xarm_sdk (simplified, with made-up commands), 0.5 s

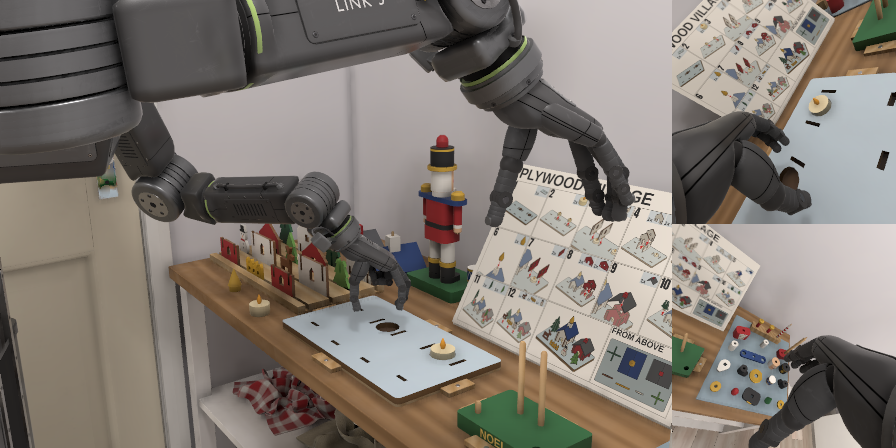R 500 -401 1117, 0 0 -100, 100 0 0, 81, tips 13 -10 103, 18 89 104, 3 90 105, -11 90 102, -24 88 86. L 484 118 834, 1 1 -100, -99 14 -1, 55, tips 13 -5 104, 20 -73 105, 5 -73 105, -8 -34 56, -18 -33 50. Base. Camera 203 -954 1280, 19 94 -27, 98 -21 -4
right.set_servo_cartesian([500.2, -401.2, 1116.9, -179.9, -0.1, 90.0])
right.set_gripper_position(850)
right.move_thumb(12.5, -10.4, 103.3)
right.move_index(17.7, 89.0, 104.3)
right.move_middle(3.3, 89.6, 105.3)
right.move_ring(-10.5, 89.9, 102.2)
right.move_little(-23.7, 87.9, 85.8)
left.set_servo_cartesian([483.6, 118.4, 833.9, -179.5, 0.7, -98.3])
left.set_gripper_position(584)
left.move_thumb(13.0, -5.3, 104.4)
left.move_index(20.0, -73.4, 105.3)
left.move_middle(5.1, -73.3, 105.1)
left.move_ring(-8.3, -33.8, 55.6)
left.move_little(-18.2, -33.1, 50.2)
base.move(0.0, 0.0, 0.0)

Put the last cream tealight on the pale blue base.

right.set_servo_cartesian([500.2, -400.8, 1117.1, -179.8, 0.0, 90.0])
left.set_servo_cartesian([413.8, 196.0, 831.8, -180.2, 0.1, -122.8])
left.set_gripper_position(589)
left.move_thumb(13.0, -5.0, 104.4)
left.move_index(19.9, -73.2, 105.3)
left.move_middle(5.0, -74.2, 105.1)
left.move_ring(-8.3, -33.9, 55.1)
left.move_little(-17.6, -32.9, 49.7)
